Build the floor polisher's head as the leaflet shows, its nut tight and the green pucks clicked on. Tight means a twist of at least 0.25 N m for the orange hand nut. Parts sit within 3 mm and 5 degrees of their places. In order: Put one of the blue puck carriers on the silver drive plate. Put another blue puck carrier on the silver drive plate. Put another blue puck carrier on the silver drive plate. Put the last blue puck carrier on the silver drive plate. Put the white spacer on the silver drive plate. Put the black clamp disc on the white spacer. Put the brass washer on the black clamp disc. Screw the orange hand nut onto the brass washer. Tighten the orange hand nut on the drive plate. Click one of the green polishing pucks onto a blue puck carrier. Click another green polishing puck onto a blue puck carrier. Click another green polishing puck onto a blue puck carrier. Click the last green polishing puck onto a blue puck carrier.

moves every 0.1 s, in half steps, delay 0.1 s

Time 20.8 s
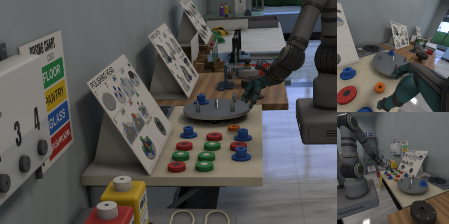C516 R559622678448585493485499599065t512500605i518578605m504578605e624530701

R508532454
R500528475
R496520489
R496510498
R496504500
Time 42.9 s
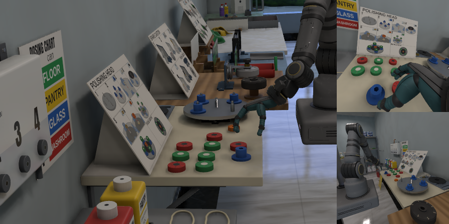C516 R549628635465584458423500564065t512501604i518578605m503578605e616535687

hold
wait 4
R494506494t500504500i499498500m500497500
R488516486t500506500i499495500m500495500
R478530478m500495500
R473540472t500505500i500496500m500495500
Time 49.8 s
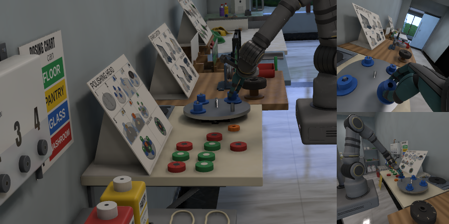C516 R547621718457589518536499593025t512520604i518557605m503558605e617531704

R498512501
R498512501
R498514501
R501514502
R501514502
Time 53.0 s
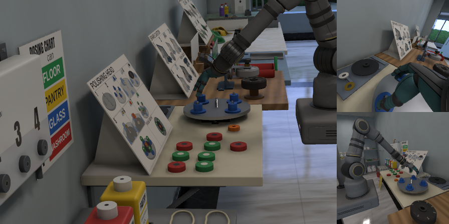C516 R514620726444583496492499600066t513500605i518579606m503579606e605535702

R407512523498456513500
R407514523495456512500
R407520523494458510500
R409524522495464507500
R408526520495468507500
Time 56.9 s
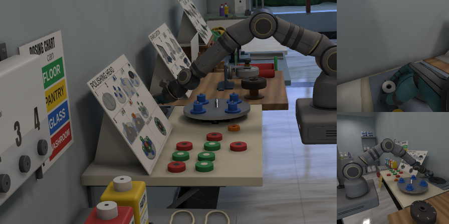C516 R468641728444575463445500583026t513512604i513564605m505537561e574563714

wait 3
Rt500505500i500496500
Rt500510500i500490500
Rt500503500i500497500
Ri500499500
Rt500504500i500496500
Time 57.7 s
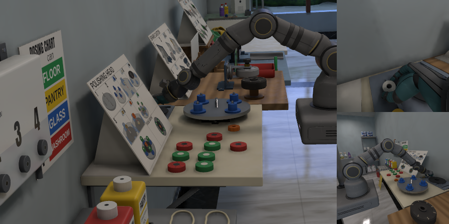C516 R468641728444574463445500583019t513517605i513562605m505537562e574563714

hold
Rt500505500i500495500
Rt500503499i500497499
Rt500507498i501493498m500500498
Rt500511497i501489497m500500497
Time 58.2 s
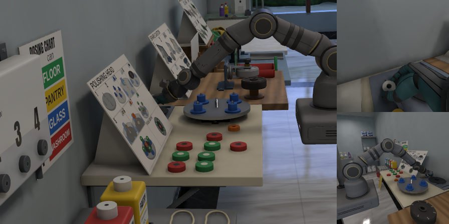C516 R468641728444574463445500583016t513519605i513559605m505537562e574563714

R501496502
R501488502t501511498i501489498m500500497
R508476502
R524462502500504500500m500500497
R547450506500510500500
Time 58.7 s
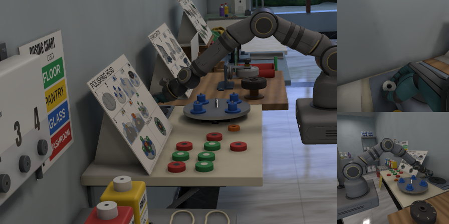C516 R470637728444574464445500584015t513520604i513559605m505537557e576560714

R574444509500522500500
R595446510500530500500m500500498
R607450510500538500500
R611458513500544500500
R608466512500546500500m500501498e573452458
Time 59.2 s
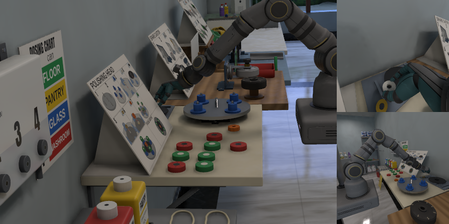C516 R487626730437574475463500593015t513520605i513559605m505537555e590544701

R606474513499546498500e570456485
R606478513501546497500
R608482512501546497500
R610484511501546497500
R610490511501544497500
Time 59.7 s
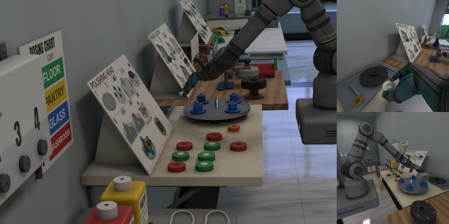C516 R512620733432574499498500600016t513520605i513558605m505538553e606535701

R607498510501538497500
R595508510499530498500
R574520509499522498500
R551526508499514498500
R526526506502508499500
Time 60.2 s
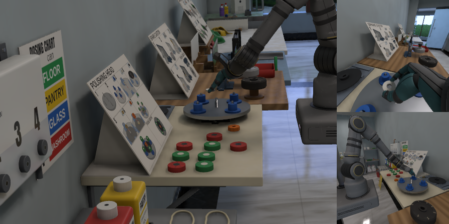C516 R533621735435574515523501597016t513520605i513558605m505538553e614532704

R511518503
R501510502
R500506500
hold
hold
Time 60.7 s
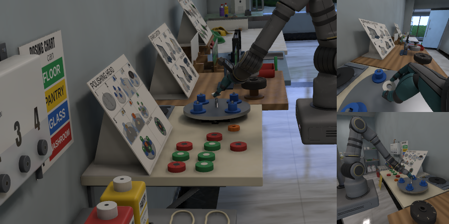C516 R536625735435574517525500597016t513520605i513558605m505538553e612532703

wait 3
R499500503
R498504504
R498508504
R498510501
R498512501t500511497
R500512500
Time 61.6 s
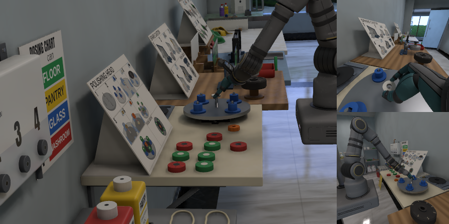C516 R535626735435574517525500597016t513520604i513559605m505538553e611533702

R499512503
R501512502
R499512503
R498512501
R498512501
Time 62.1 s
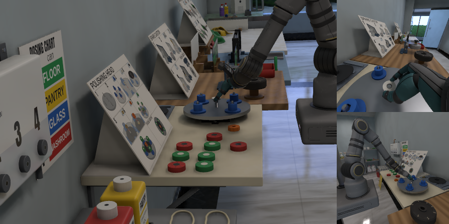C516 R535629735435574517525500597016t513520604i513559605m505538553e608534700

R501512502
R501512502
R501512502
R498512501
R498512501
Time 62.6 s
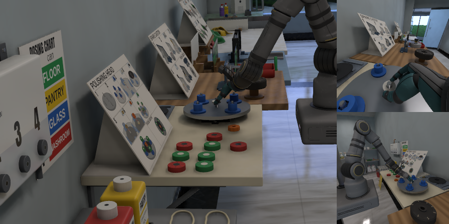C516 R535632735435574517525500597016t513520604i513559605m505538553e606535699

R498512501
R501512502
R501510502
hold
hold
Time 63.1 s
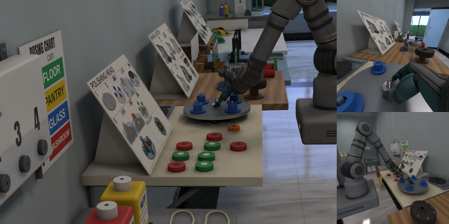C516 R535634735435574517525500597015t513520604i513559605m505538553e604536698

R499502503
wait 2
R498500501t500506499i501493499
R498498501t500501500i500499500
R498490501t500499500i500501500
R497482502t500499500i500501500
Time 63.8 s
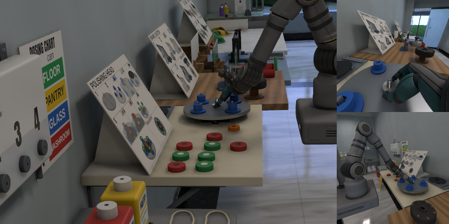C516 R535634735435574517525500597017t513519604i513560606m505538553e604536698

R493464504499500498500t500498500i500502500
R483450507t500498500i500502500
R461442513499498498500t500493500i500507500m500499503
R437442520498496497500t500488500i500512500m500499506
R414452526499494494500t500484500i500516500m500499506
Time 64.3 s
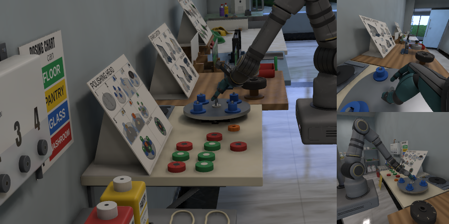C516 R531625737436575516524500597024t513514604i512565606m505537555e609534702

R396462532499492494500t500487500i500512499m500500505
R386478535499492494500m500500504
R382488535499490494500
R384500534499490494500i500501500
R388510534499492494500e420556509
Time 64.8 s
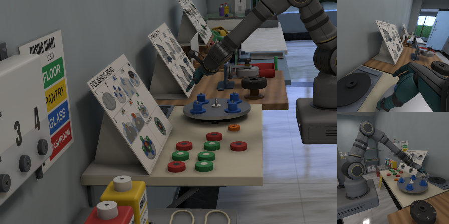C516 R504619745440579511518500598047t513499604i512579605m505536562e595541703

R399520528498492497500
R412528523498494497500
R434532517499496498500
R451532512
R470526508500498500500
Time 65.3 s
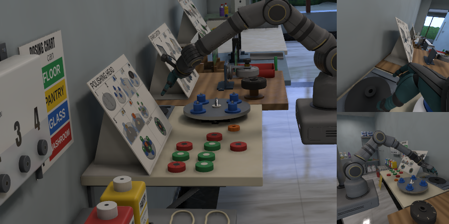C516 R487624749443581508514500599047t513499604i512580605m505536562e581553706

R483518503
R493510504
R498506501
hold
R500500500
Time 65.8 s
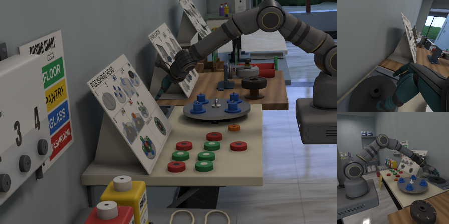C516 R484627750442581507513500599047t513499604i512580605m505536562e578556707

hold
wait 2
R492506502t500505500i500494500
R481516504
R468530504501500502500t500505500i500495500
R459542505t500504500i500495500
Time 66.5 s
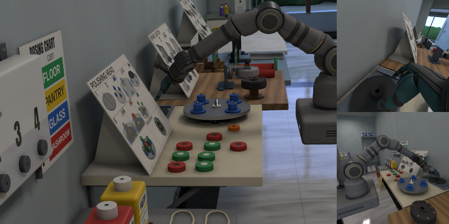C516 R481629750442581508513500599040t513503604i512574605m505536562e576560707

R464544505t500504500
R473542506t500504500
R486530503t500501500i500498500
R494520501t501504500i501494500m500500499
R498510501t500499500i500499500m500500501
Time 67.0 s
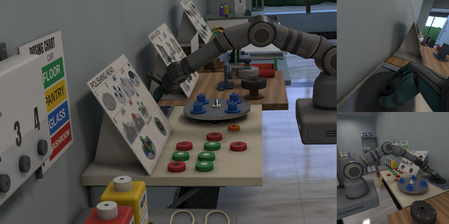C516 R475638751442581508513500599033t513507604i512570605m505536562e571569709

Rt500501500i500502500m500500501
Ri500503500
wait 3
Rt500503500i500497500
Rt500509500i500491500
Rt500512500i500488500
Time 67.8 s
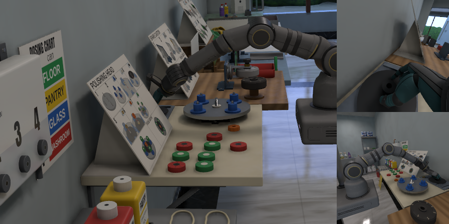C516 R475639751442581508513500599030t513510605i513568605m505536563e571569709

Rt500511500i500490500
Rt500504499i500496499m500500499
Rt501508498i501491498m500500497
Rt501514496i502485496
Rm500500497
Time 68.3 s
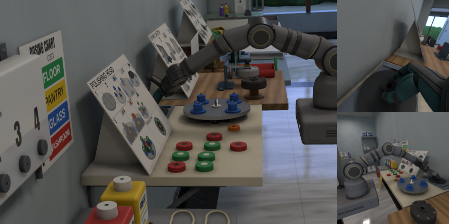C516 R475639751442581508513500599017t513518604i513560605m505537561e571569709

R500498500t501516496i502484496m500500497
R500490500
R504480500m500500497
R515466498
R529454495
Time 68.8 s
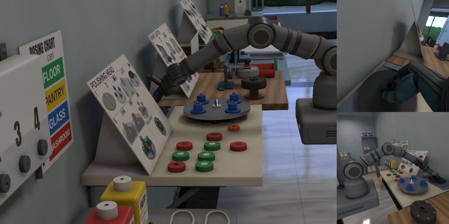C516 R475637751442581508513500599017t513518604i513559605m505537557e572567709

R552442486m500500498e542428476
R572438482e558416469
R592438480500502500500
R604444477m500501498
R610450474
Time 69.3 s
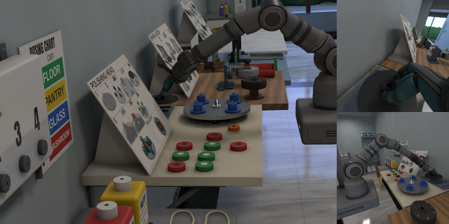C516 R490624747441580508513500599017t513518604i513559605m505537554e585548703

R611456473499502498500
R614462474499504498500
R616470473
R614478474
R610488474
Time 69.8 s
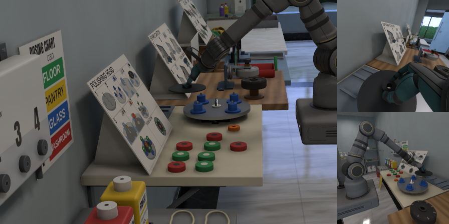C516 R515615741441580509515500599017t513518604i513559605m505538553e608534704

R597504477501502497500
R579520481
R555534487
R534540492500502500500
R517534497
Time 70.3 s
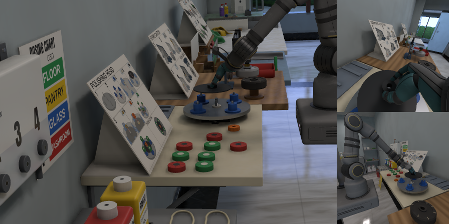C516 R535619736442581509516500599017t513518604i513559605m505538553e618531707

R506522499
R501512502
R501506502499500498500
hold
R498500501
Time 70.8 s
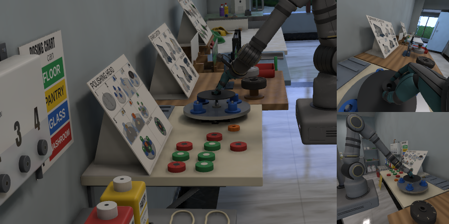C516 R536622736442581509516500599017t513518604i513559605m505538553e616531706

hold
hold
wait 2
R498502501
R498506501
R498510501
